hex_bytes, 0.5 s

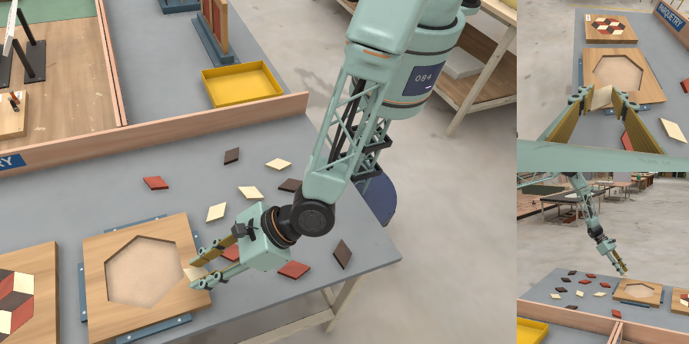R -100 818 376, -70 71 -8, -12 0 99, 46. Base. Camera 928, 4 76 65, 100 -5 0

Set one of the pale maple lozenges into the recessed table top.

C257FFC3D6487FB9A1CB4800800800
